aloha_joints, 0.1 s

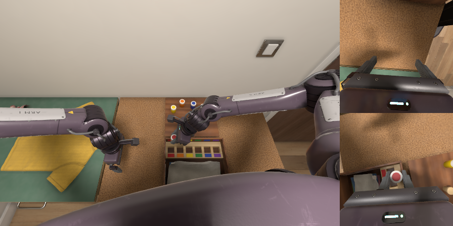R joints 69 49 -111 105 -32 -13 64, 411 -104 115, 14 40 -90, 94 -35 0, 31. L joints 89 33 -126 109 -55 -13 60, 371 139 137, 0 0 -100, -97 23 0, 110. Torso joints 883. Base. Camera 124 -17 800, 53 -12 -84, -23 -97 0
[1.546, 0.568, -2.205, 1.907, -0.954, -0.222, 1.043, 1.00, 1.202, 0.860, -1.940, 1.835, -0.556, -0.223, 1.123, 0.28, 0.883, 0.000, 0.000, 0.000]

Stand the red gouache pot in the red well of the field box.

[1.546, 0.567, -2.205, 1.906, -0.954, -0.221, 1.043, 1.00, 1.165, 0.814, -1.963, 1.807, -0.531, -0.212, 1.031, 0.26, 0.882, 0.000, 0.000, 0.000]
